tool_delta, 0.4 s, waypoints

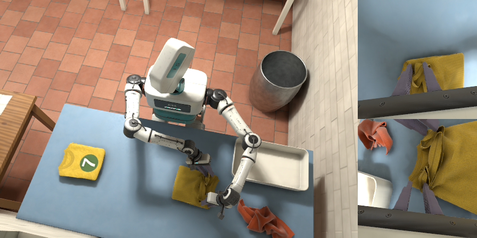R 182 1491 321, 47 81 -36, -84 53 9, 30. L 159 1491 158, -37 93 -2, -91 -35 20, 30. Base. Camera 1536, 1 91 41, 100 -1 0

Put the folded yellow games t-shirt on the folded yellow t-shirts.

R507489466499500500500 L504512465503499500500 B500500500
